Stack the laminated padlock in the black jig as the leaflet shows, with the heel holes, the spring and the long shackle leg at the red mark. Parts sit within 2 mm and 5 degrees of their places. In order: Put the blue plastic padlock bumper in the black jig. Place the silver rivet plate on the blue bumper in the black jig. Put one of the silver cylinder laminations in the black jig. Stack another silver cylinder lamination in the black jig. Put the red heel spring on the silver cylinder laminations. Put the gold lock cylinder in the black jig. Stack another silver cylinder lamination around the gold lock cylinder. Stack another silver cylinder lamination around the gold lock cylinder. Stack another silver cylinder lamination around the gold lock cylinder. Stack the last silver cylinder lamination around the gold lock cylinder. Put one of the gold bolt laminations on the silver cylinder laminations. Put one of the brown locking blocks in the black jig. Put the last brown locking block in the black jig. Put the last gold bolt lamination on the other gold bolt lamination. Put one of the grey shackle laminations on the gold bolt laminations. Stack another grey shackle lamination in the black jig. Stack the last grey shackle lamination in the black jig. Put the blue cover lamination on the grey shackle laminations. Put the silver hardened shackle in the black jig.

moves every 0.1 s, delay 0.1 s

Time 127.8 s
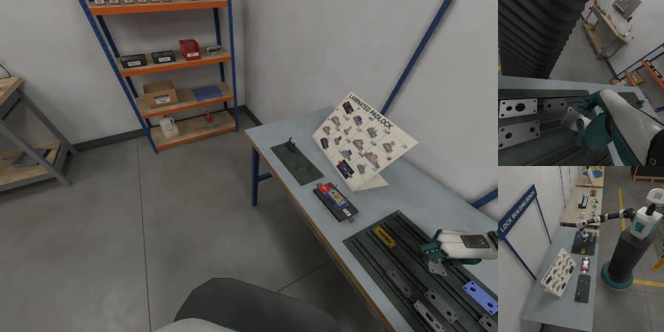C547 R635647290500600500404500527035t515522624i523572625m506572625r490542556l478542551e615599225

B495478577
B495477579
B494477580
B494477580
R498498500 B495477578
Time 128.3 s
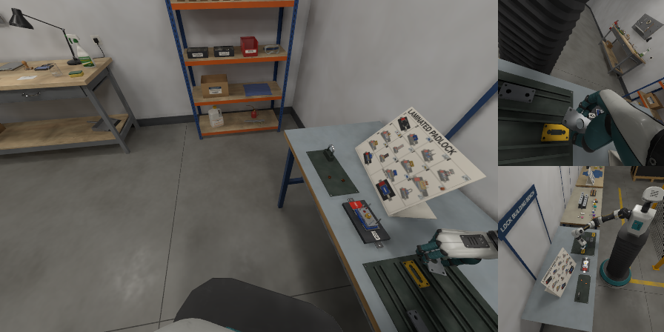C547 R634647290500600500404500527035t515522624i523572625m506572625r490542556l478542551e615599225

B495478575
B495479570
B495481564
B496484555
B497487547
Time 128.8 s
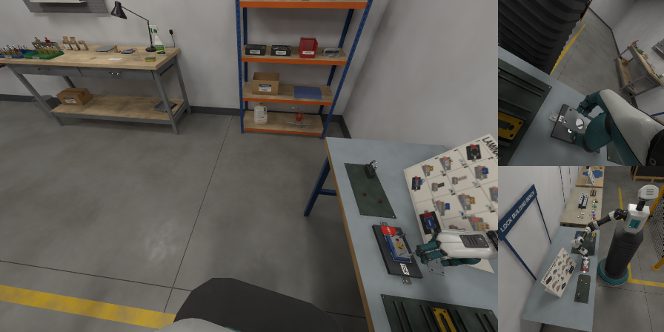C547 R634647290500600500404500527035t515522624i523572625m506572625r490542556l478542551e613599222

B497489537
B498492527
R499498499501500500500 B499495516
hold
hold
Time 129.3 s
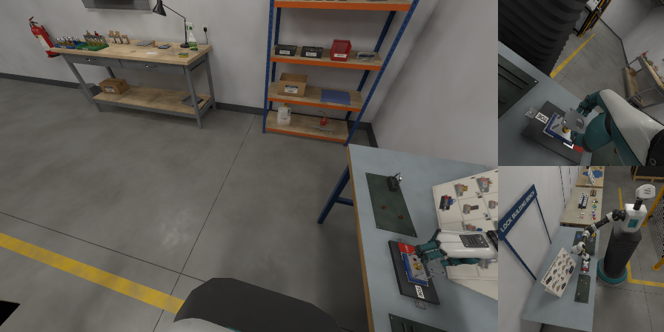C547 R634647290500600500404500527035t515522624i523572625m506572625r490542556l478542551e613598222

hold
hold
hold
hold
hold
